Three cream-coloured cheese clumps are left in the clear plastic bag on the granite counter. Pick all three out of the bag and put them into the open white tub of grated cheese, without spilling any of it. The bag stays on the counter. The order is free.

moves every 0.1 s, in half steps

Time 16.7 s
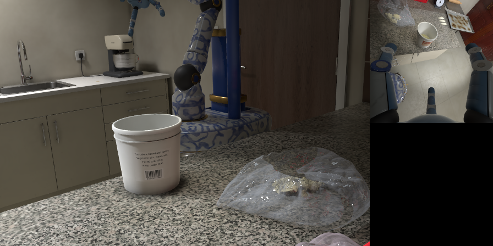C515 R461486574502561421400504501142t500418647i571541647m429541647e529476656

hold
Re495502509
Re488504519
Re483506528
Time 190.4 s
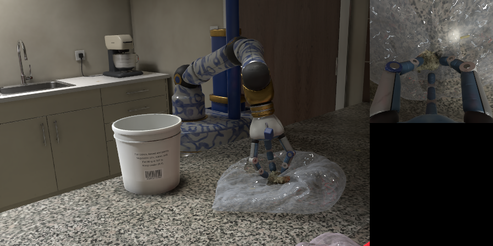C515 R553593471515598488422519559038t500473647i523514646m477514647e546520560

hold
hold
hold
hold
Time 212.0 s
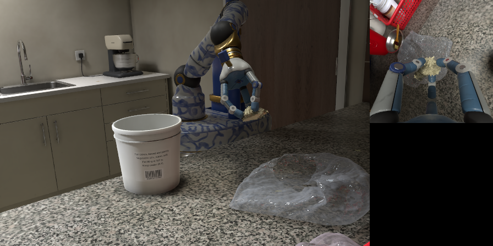C515 R532550465513573433443561555028t500478647i517511647m480514648e545490585

R397466517495510507500
R395472516495510507500
R393482518497510508500
R391490518499512508500
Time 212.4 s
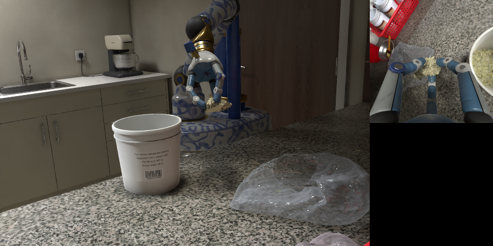C515 R510545469505571429444561556028t500478647i517511647m480514648e538484587

R393498516503512508500
R393500516507512507500
R397500515515510506500
R403500513521510506500
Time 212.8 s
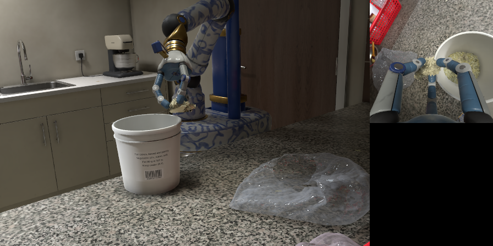C515 R489545472497575435446554565028t500478647i517511647m480513648e533483583

R409502510529510505500
R416508509532508502500
R430522508532506500500
R448536506532504500500
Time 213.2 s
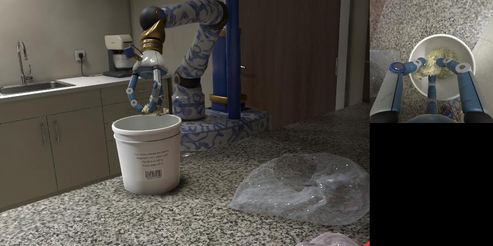C515 R472548475493588453449537578028t500478647i517511647m480513648e527489571

R472554501528502499500
R488570499524502497500
R498580498518500496500e486534467
R500584500512500497500
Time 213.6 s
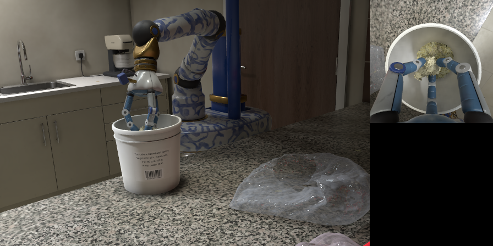C515 R470563475494595468450525583028t500478647i517511647m480513648e523498561

R500582500
R500578500
R502564500
R500548502
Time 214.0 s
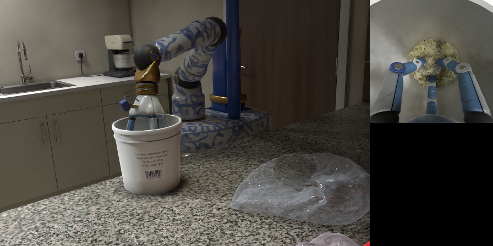C515 R470578475495595469451524584028t500478647i517511647m480513648e523503558

R500532502
R500518500
R500508500
hold
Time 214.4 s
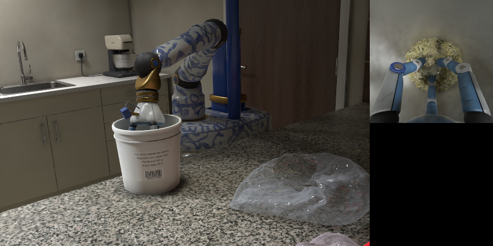C515 R470582475495595469451524583028t500478647i517511647m480513648e524505557

hold
hold
hold
hold
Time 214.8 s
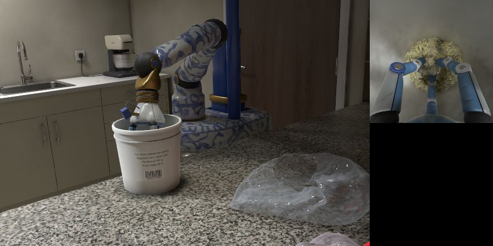C515 R470582475495595469451524583028t500478647i517511647m480513648e524505557

hold
hold
hold
hold
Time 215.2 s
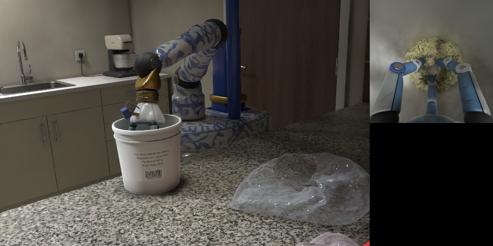C515 R470582475495595469451524583028t500478647i517511647m480513648e524505557

hold
hold
hold
Rt500501499i502500500m501498499
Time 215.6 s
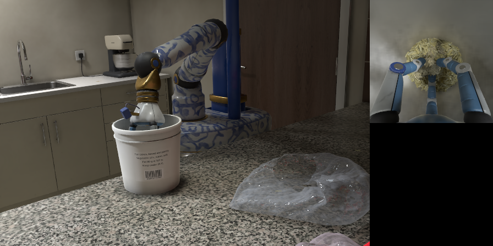C515 R470582475495595469451524583028t500478647i517511647m480513648e524505557

Rt500495499i507503500m496501499
Rt500489499i511506500m491503499
Rt500489500i511506500m491503499
Rt500492500
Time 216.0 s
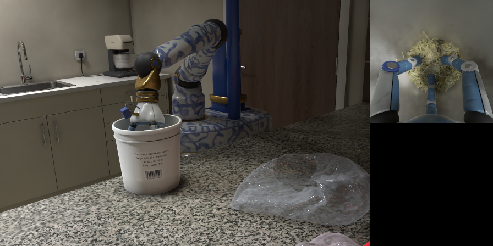C515 R470582475495595469451524583048t500467647i528516647m472516647e524505557

hold
hold
hold
hold
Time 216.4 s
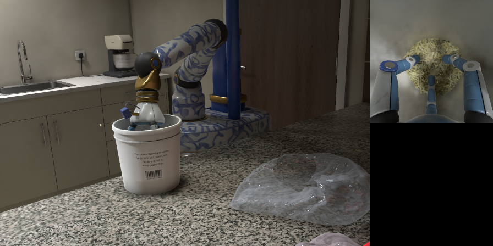C515 R470582475495595469451524583053t500465647i530517647m470517647e524505557

hold
hold
hold
hold
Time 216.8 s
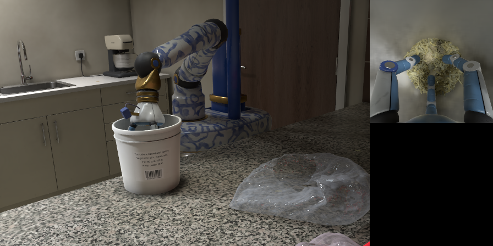C515 R470582475495595469451524583053t500465647i530517647m470517647e524505557

hold
hold
R500490500t500498500i502501500m498501500
R500478500t500493500i507504500m493504500
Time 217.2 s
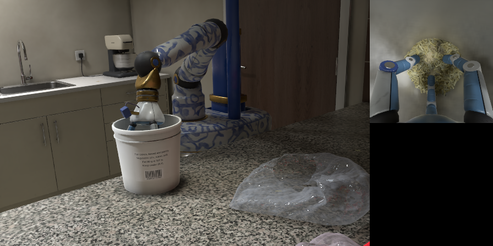C515 R470581475494595469451524583055t500464647i531518647m469517647e524505557

R500460500t500491500i508505500m492505500
R500444502
R500430500
R498420500498500500500
